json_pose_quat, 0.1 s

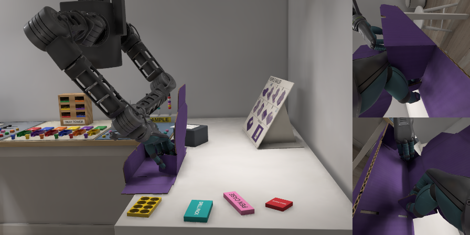R 333 -400 38, 32 4 -95, 37 92 16, 0, tips 12 34 122, 21 46 124, 4 47 124, -12 47 121. L 330 -196 28, 80 11 -59, -10 99 5, 29, tips 14 -17 125, 21 -60 125, 4 -61 125, -13 -57 121. Base. Camera 565 -1689 422, -14 98 -17, 99 13 -5
{"right": {"position": [0.333, -0.400, 0.038], "rotation": [0.157, 0.198, 0.966, 0.052], "gripper": 0.000, "thumb": [0.012, 0.034, 0.122], "index": [0.021, 0.046, 0.124], "middle": [0.004, 0.047, 0.124], "ring": [-0.012, 0.047, 0.121]}, "left": {"position": [0.330, -0.196, 0.028], "rotation": [0.453, -0.032, 0.890, 0.045], "gripper": 0.029, "thumb": [0.014, -0.017, 0.125], "index": [0.021, -0.060, 0.125], "middle": [0.004, -0.061, 0.125], "ring": [-0.013, -0.057, 0.121]}, "base": [0.000, 0.000, 0.000]}

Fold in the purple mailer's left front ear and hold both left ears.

{"right": {"rotation": [0.159, 0.198, 0.966, 0.052], "thumb": [0.019, 0.062, 0.110], "index": [0.018, 0.028, 0.114], "middle": [0.005, 0.039, 0.119], "ring": [-0.012, 0.044, 0.119]}, "left": {"rotation": [0.454, -0.032, 0.889, 0.045], "gripper": 0.024, "thumb": [0.015, -0.017, 0.125], "index": [0.021, -0.055, 0.125], "middle": [0.004, -0.056, 0.125], "ring": [-0.013, -0.053, 0.122]}}
